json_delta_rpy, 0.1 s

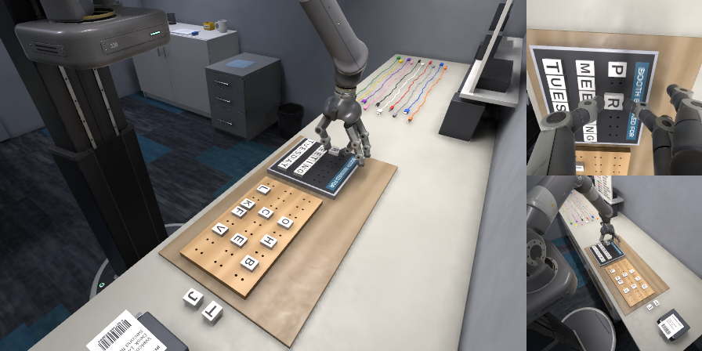R 595 347 861, -1 -1 -100, 99 -17 -1, 29, tips 0 -28 175, 30 95 176, 0 24 177, -30 97 176. Camera 755 -492 1373, -36 71 -60, 90 44 -2

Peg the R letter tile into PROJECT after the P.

{"arm": {"position": {"x": 2.2, "y": 5.2, "z": -3.8}, "grip": 0.10}}
